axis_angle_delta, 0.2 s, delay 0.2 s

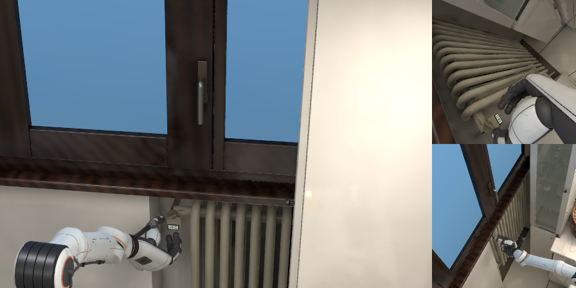R 768 -127 1175, 100 -5 0, -3 -50 -87, 43, tips 22 34 177, 34 98 178, 9 99 178, -14 57 94, -30 56 84. Camera -961 -475 2315, 89 11 -44, 12 -99 1

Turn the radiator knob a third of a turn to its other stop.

position: 4.2 -0.3 -0.1; gripper: 3.0; thumb: 0.0 0.6 0.0; index: 0.0 -0.8 0.0; middle: 0.0 -0.8 0.0; ring: 0.0 0.0 0.0; little: 0.0 0.0 0.0
